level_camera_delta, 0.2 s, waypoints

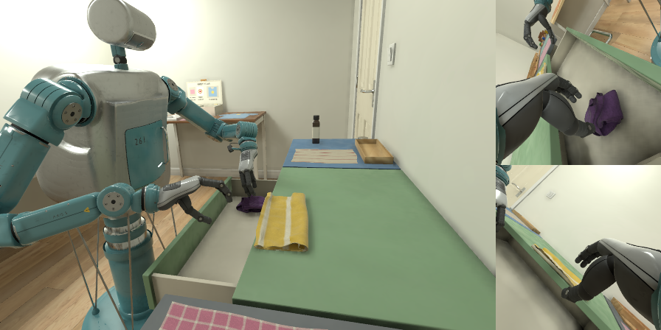R -94 296 598, 69 70 15, 69 -71 13, 60, tips 15 9 124, 22 84 125, 4 85 125. L -6 380 906, 24 97 -6, 20 1 98, 60, tips 15 -9 124, 21 -84 125, 4 -84 125. Base. Camera 1132, -2 30 95, 100 6 0

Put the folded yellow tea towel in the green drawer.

R529498481498508517501t500500500i500500500m501500500 L507451488500500500499t499500499m500500500 B500500500
